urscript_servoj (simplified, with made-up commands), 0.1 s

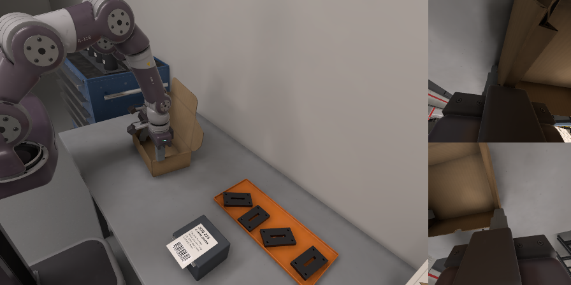R joints -12 40 25 95 0 20 17, 438 -107 93, 0 0 -100, -8 -100 0, 0. L joints -8 71 10 67 1 52 3, 462 130 25, -35 3 -94, -7 -100 -1, 13. Torso joints 781. Base. Camera 144 -751 683, 52 62 -59, 81 -58 9
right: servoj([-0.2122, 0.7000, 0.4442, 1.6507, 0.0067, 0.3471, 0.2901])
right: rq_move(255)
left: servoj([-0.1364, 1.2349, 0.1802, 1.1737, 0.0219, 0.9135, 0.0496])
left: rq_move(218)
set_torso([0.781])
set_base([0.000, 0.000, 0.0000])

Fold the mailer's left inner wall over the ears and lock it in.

right: servoj([-0.2126, 0.6922, 0.5009, 1.6073, 0.0048, 0.3420, 0.2914])
left: servoj([-0.1333, 1.3254, 0.0428, 1.2171, 0.0347, 0.9485, 0.0433])
left: rq_move(232)
set_torso([0.785])
set_base([0.000, 0.000, -0.0003])
